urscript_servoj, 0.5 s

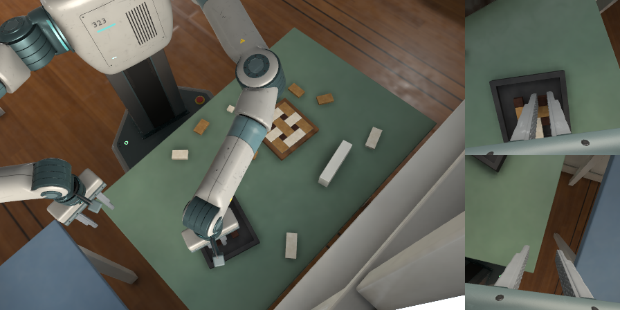R joints 101 63 -102 129 -88 85 -133, 464 -318 110, 0 0 -100, 32 -95 0, 51. L joints 90 -3 -103 59 97 -79 -124, 687 -94 39, 0 0 -100, -10 -100 0, 18. Torso joints 610. Base. Camera 951 -109 1096, -40 16 -90, 54 84 -8
servoj([1.7590, 1.1022, -1.7854, 2.2548, -1.5427, 1.4800, -2.3200]) # right
rq_move(153) # right
servoj([1.5746, -0.0585, -1.7944, 1.0291, 1.6843, -1.3807, -2.1609]) # left
rq_move(218) # left
set_torso([0.610])
set_base([0.000, 0.000, 0.0000])

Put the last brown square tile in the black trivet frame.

servoj([1.5681, -0.0569, -1.7962, 1.0318, 1.6791, -1.3758, -2.1586]) # left
rq_move(230) # left
set_base([0.000, 0.000, 0.0004])
